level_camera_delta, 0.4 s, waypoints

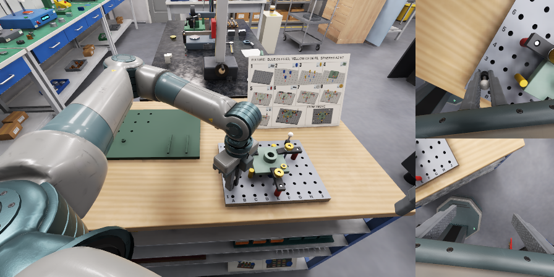R 428 348 126, 0 100 0, 86 0 -51, 128. L 75 531 326, 0 100 0, 74 0 67, 17. Base. Head 31 45. Camera 572, 0 71 71, 100 0 0

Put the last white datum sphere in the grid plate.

R500500500500500500500 L500496500500500500523 B500500500
